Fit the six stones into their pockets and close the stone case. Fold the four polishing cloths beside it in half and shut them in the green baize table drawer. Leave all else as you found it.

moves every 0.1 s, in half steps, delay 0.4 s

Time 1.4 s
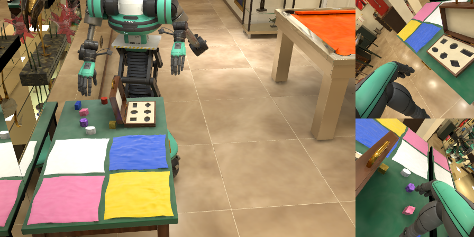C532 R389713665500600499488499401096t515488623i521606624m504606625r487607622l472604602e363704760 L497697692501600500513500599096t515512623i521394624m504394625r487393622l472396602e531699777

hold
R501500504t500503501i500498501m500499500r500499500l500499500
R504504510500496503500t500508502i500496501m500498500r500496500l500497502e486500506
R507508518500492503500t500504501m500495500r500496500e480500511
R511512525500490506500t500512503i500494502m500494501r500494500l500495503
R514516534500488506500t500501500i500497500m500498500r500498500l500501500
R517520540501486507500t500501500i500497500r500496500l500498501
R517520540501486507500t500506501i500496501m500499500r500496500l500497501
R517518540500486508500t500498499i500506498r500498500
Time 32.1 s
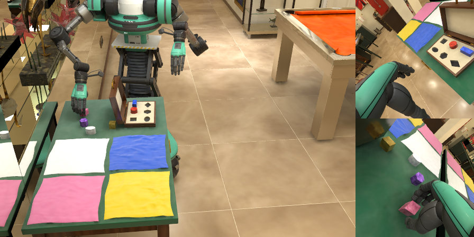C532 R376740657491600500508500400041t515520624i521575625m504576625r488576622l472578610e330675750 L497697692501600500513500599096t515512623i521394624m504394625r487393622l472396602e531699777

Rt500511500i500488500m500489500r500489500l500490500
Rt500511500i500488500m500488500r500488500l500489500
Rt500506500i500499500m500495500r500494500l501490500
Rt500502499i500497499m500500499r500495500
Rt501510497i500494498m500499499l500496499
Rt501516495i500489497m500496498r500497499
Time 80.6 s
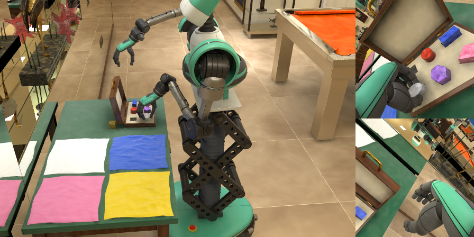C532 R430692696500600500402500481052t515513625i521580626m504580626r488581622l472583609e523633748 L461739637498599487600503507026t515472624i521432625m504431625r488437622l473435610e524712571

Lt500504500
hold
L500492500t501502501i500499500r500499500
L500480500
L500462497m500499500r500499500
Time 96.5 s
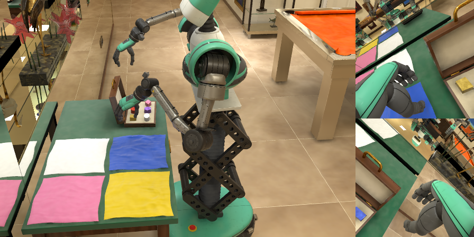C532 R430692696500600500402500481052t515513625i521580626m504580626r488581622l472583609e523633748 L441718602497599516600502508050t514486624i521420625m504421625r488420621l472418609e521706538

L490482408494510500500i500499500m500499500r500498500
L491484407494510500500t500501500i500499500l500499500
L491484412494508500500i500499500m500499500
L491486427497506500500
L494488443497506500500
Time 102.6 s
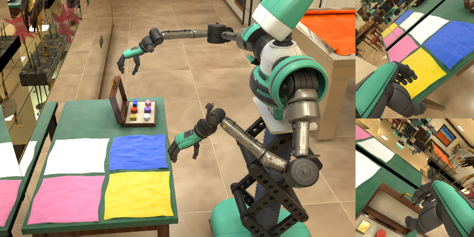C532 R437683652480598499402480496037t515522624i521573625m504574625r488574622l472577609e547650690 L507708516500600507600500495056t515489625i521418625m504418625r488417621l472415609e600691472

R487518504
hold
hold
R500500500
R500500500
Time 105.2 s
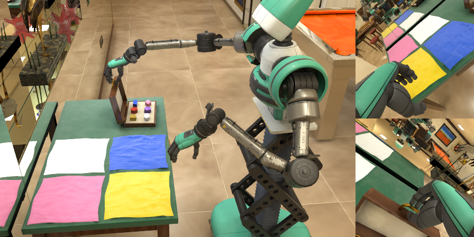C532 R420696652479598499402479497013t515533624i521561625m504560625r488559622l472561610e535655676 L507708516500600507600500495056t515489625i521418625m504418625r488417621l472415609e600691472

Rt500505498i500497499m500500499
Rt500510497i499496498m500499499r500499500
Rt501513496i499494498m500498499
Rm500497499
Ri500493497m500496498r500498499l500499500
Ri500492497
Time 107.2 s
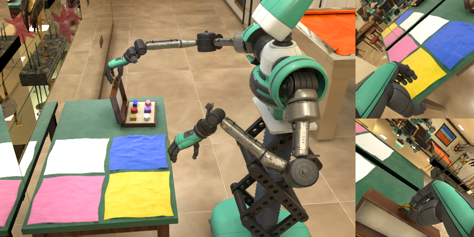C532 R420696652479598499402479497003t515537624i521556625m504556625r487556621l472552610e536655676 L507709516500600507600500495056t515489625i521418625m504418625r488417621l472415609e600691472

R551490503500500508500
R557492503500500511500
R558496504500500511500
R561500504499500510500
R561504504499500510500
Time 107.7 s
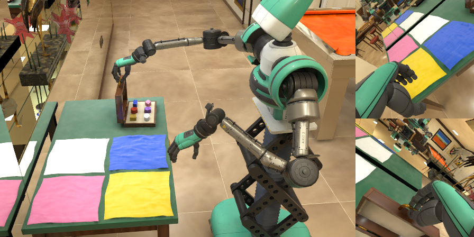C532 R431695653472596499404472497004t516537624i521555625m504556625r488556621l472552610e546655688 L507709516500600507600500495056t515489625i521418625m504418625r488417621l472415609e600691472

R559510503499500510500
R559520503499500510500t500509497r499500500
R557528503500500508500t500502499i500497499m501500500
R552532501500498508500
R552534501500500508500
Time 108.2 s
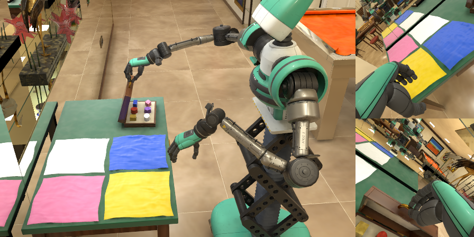C532 R444695653463593499407463497000t516540623i521555625m504555624r488556621l472552610e557654696 L507708516500600507600500495056t515489625i521418625m504418625r488417621l472415609e600691472

R551538503499500510500
R548542503499500510500
R544544501500500508500
R542548500500500508500
R538550501499500510500
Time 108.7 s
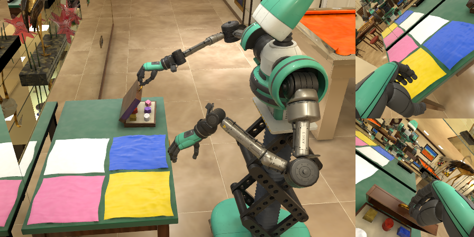C532 R458701654455589499411455497000t515542623i521553625m505554624r487556621l472552610e569651702 L507708517500600507600500495056t515489625i521418625m504418625r488417621l472415609e600691472

R535550501499500510500
R530550501500500508500
R527550501500500508500
R523548500500500508500
R518546501500500508500
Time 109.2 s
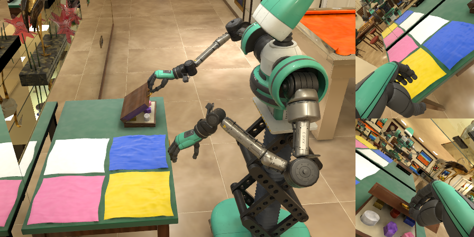C532 R469711654446584498416446498000t515541623i521552624m505554624r487556621l472552610e576649705 L507708517500600507600500495056t515489625i521418625m504418625r488417621l472415609e600691472

R513542501500500508500
R513542501500500506500
R510540501500500506500
R507536501500502506500l501501500e489522492
R504532501500502506500t501505499
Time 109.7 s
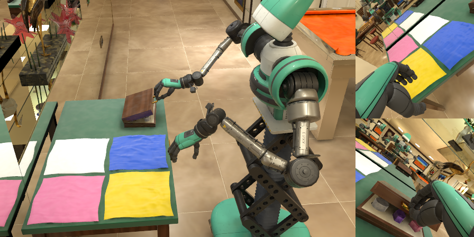C532 R476722654439579497421439497000t515541623i521552624m505554624r487556621l472552610e577653704 L507708517500600507600500495056t515489625i521418625m504418625r488417621l472415609e600691472

R501526501500500506500t501506498i499498499m499499500
R501524501501500504500t501504499i500499500m499500500l500499500
R499518501
R496512501i500499500
hold
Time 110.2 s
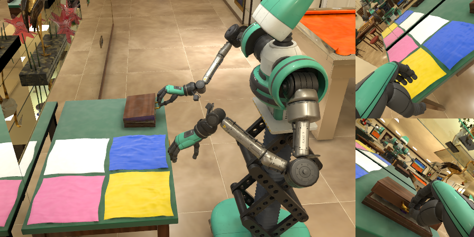C532 R478730654436577497423436498000t515540623i521552624m505554624r487556621l473553610e575657703 L507708516500600507600500495056t515489625i521418625m504418625r488417621l472415609e600691472

R496502501
R500500500500500500500
hold
Rt501504499l500501500
Rt501504499i500498499m500499500
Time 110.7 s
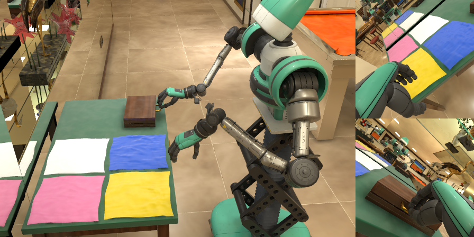C532 R478733654435576497424435497000t515540623i521552625m504554624r487556621l473552610e575659702 L507708516500600507600500495056t515489625i521418625m504418625r488417621l472415609e600691472

Rt501505498i500497498
Rt501506498
R508498500t501504499i500497499l500501500
R521496498500498503500t500499501i500501501m500502501r500501500l500504500
R540494497500498506500t500492502i500505501m500506501r500504500l500505500
R558492495500496508500t500494501i500503500m500503501r500501500l500505500
R572500490499496510500t500491501i500507500m500507500r500506501l500506500
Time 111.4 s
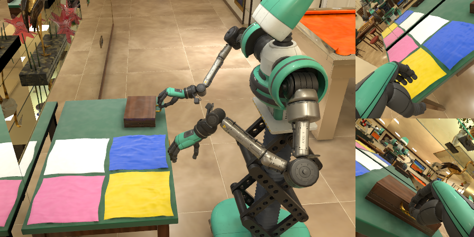C532 R478733654435576497424435497000t515543622i521553624m504553624r487556621l473553610e575659702 L507708516500600507600500495056t515489625i521418625m504418625r488417621l472415609e600691472

R578512481500496511500t500498500i500502500m500501500r500500501l500503500
R575528470499496513500t500494500i500506500m500506500r500505500l500507500
R568538466499496513500t500499500i500501500m500501500r500501500l500503500
R556550463499496513500t500493500i500506500m500506500r500507500l500507500
R544562464499496513500t500498500i500501500m500501500r500501500l500501500
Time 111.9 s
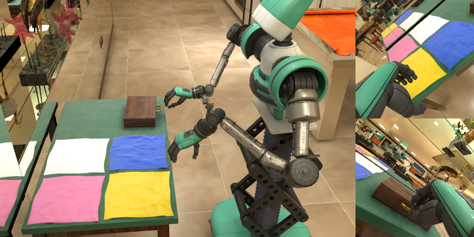C532 R490732653431572496428431496007t515536624i521557625m504558625r487559621l473559609e578656704 L507708516500600507600500495056t515489625i521418625m504418625r488417621l472415609e600691472

R528572466499498513500t500494500i500505500m500505500r500505500l500505500
R514578469499500513500t500499500i500501500m500501500r500501500l500501500
R507570473499500510500t500496500i500504500m500504500r500504500l500504500
R506558477499500507500e491556460
R504540484499500504500
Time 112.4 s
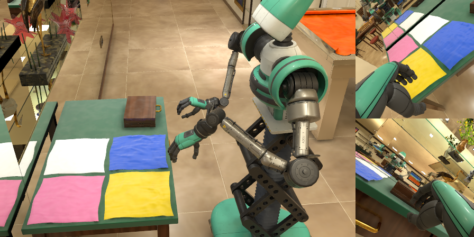C532 R505742645423564492437423494019t515530624i521564625m504564625r487565622l472567610e580667701 L507708516500600507600500495056t515489625i521418625m504418625r488417621l472415609e600691472

R501526490500500503500
R499514496
hold
R500500500
hold
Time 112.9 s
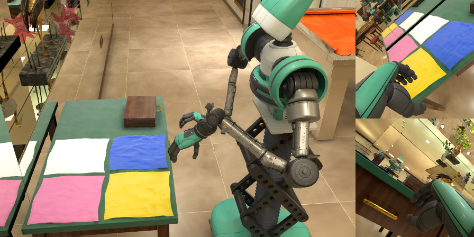C532 R508758638418556491444417495027t514526624i521568625m504568625r487569622l472570610e578684690 L507708516500600507600500495056t515489625i521418625m504418625r488417621l472415609e600691472

hold
B502506500
B507517499
B512527498
B513527498
B508518499
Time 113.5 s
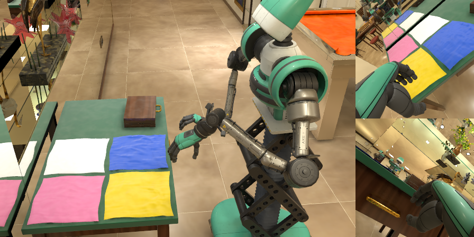C532 R507760637418556491444417494028t514525624i521568625m504568625r487569622l472571610e578686689 L507708516500600507600500495056t515489625i521418625m504418625r488417621l472415609e600691472

hold
hold
hold
hold
hold
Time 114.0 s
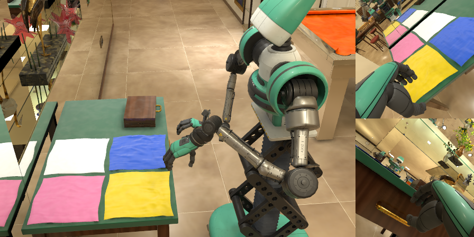C532 R503760625418557492444418494028t514525624i521568625m504568625r487569622l472571610e575686678 L502710504501600508600500495056t515489625i521418625m504418625r488417621l472415609e596691461

hold
hold
hold
hold
hold
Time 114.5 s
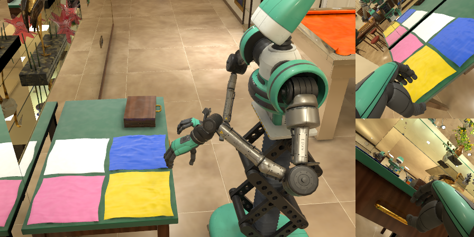C532 R504760627418556492444417494028t514525624i521568625m504568625r487569622l472571610e575686679 L503709506500600507600500495056t515489625i521418625m504418625r488417621l472415609e596691462

R496504496
R491510494i500501500l500501500
R486518492
R480526492t501499500m500501500r500501500
R476530487
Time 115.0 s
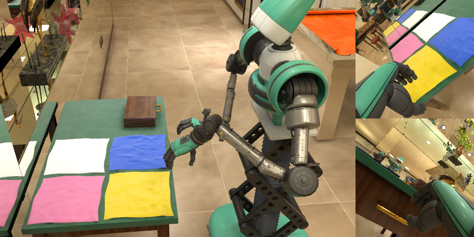C532 R504760627418556492444417495028t514525624i521568625m504568625r487569622l472571610e575686679 L503708507500600507600500495056t515489625i521418625m504418625r488417621l472415609e596691462

R473532487t500499500
R470530487
R467530490
R467528493
R466526495
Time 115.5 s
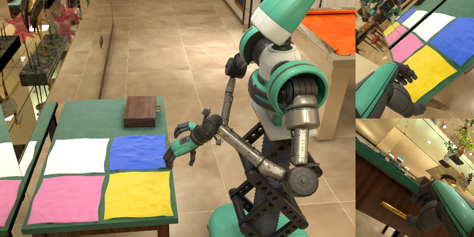C532 R500765625418556492444417495029t515525624i521569625m504569625r487570622l472571610e574690674 L503708506500600507600500495056t515489625i521418625m504418625r488417621l472415609e596691462

R469520497
R475516497
R484510499
R490506499
hold
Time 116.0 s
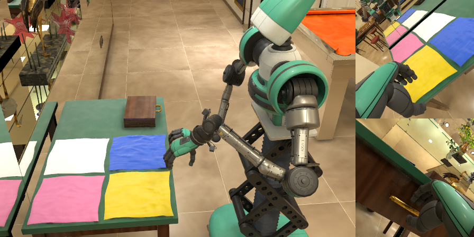C532 R491773622417556491444417495030t515524624i521569625m504569625r487570622l472571610e570697664 L503708506500600507600500495056t515489625i521418625m504418625r488417621l472415609e596691462

hold
hold
Rt500504500i500496500m500495500r500494500l500495500
hold
Rt500504500i500496500m500495500r500494500l500495500
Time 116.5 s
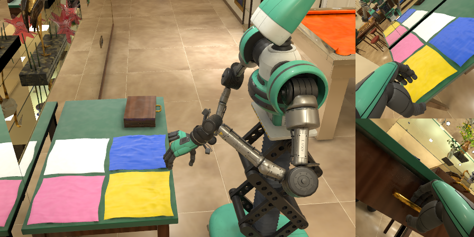C532 R488775622418556492444417495030t515524624i521569625m504569625r487570622l472571610e569698662 L503708506500600507600500495056t515489625i521418625m504418625r488417621l472415609e596691462

Rt500504500i500496500m500495500r500494500l500494500
R500500500i500496500m500495500r500494500l500494500
Rt500503500i500496500m500495500r500494500l500494500
Rt500504500i500496500m500495500r500499499l500494500
Rt500504500i500496500m500495500l501494500
Rt500504500i500495500m500495500l501499499
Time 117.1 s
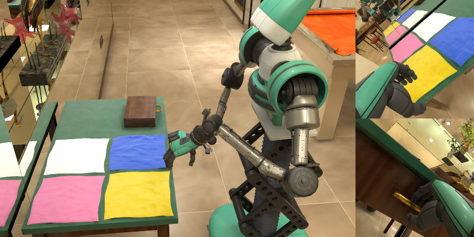C532 R488775622418556492444417495019t515529624i521564625m504563625r487562622l472565610e569698662 L503708506500600507600500495056t515489625i521418625m504418625r488417621l472415609e596691462

Rt500504500i500495500m500495500l501500499
Rt500504500i500495500m501500500
Rt500504500i499500499
Rt500504500i499500499m500501499
Rt500504500
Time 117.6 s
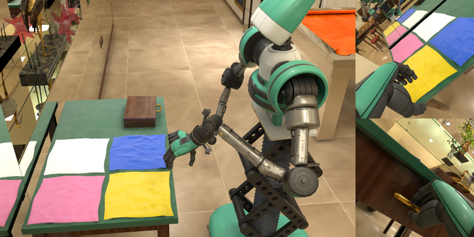C532 R487775622418556492444417494007t515535624i521557625m504556626r487560621l472559610e569698662 L503708506500600507600500495056t515489625i521418625m504418625r488417621l472415609e596691462

Rt500502500
Rt501512495i500492497m500496498
Rt503524488i499485494m501492496r501497499l501498499
Rt504532482i499481492m501489495r501495498l501497499
Rt504530484m501491496
R506498500t504528484
